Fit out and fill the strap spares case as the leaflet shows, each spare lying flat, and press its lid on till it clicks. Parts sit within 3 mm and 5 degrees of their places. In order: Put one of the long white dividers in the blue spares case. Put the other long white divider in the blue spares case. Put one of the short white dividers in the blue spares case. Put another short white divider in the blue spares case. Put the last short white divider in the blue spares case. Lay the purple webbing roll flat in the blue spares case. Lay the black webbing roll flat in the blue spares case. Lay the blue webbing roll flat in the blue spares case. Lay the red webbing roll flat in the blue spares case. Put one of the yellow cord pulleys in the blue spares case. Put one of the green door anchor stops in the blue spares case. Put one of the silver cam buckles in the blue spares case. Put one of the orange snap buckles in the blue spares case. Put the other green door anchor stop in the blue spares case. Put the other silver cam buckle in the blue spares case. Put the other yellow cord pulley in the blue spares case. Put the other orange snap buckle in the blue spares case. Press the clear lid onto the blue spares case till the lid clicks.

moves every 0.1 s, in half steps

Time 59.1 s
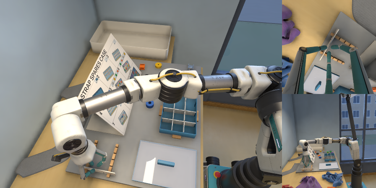C552 R448685305500600500520500598016t500486699i513507700m487507699e523622353

hold
hold
R504498499
hold
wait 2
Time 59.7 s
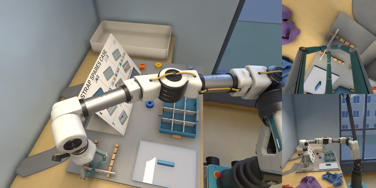C552 R448685305500600500520500598016t500486699i513507700m487507699e523622353

R503510498500502500500
R505522497
R505530497
R503534498
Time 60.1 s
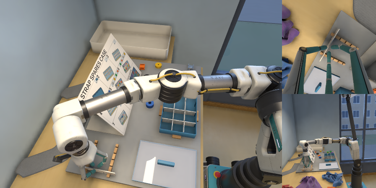C552 R448688305500600500521500598016t500486699i513507700m487507699e523624354

R504534499
R504530499
R504520499
hold
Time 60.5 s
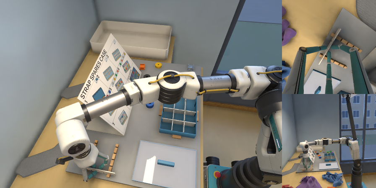C552 R448693305500600500521500598016t500486699i513507700m487507699e523626355

hold
Rt500502500i497499500m502499500
Rt500504500i495498500m504498500
Rt500504500i495498500m504498500
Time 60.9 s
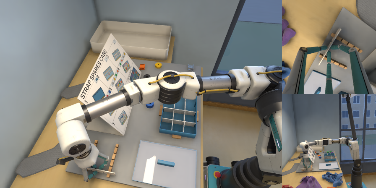C552 R448694305500600500521500598012t500488699i510506700m489506699e523627355

Rt500504500i496497500m504498500
Rt500504500i496497500m504498500
Rt500504500i496497500m504497500
Rt500499500i500499500m504497500
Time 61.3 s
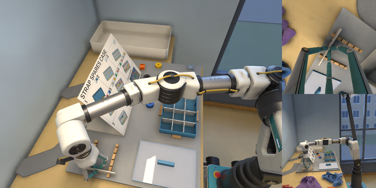C552 R448694305500600500521500598003t500491700i506504700m494504700e523627355

Rt500501499i498498499m501499499
Rt500508497i491494496m507495496
Rt500515495i483490492m515491492
R502496499t500518493i479487489m521488490
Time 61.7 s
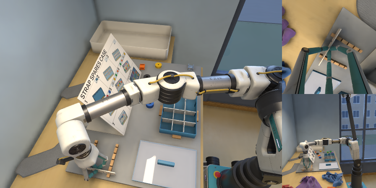C552 R448694305500600500521500598000t500492699i504503699m495503699e523627355

R502478499
R502456499m519488491
R503438498
R507430500
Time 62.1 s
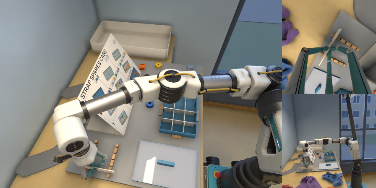C552 R448688305500600500521500598000t500493699i504503699m496503699e523624354

R521436509
R540448526
R569464547
R595476565
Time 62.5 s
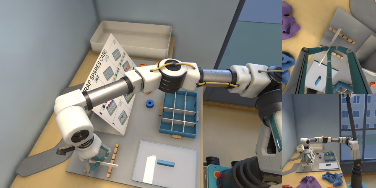C552 R454680309499600500521500598000t500493699i504503699m496503699e523620363

R614484579
R625488584
R629492586
R629492586
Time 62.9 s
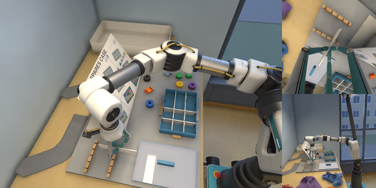C552 R473678322499600500521501598000t500493699i504503699m496503699e527620389

R627494587
R625494588
R623496592
R620496594
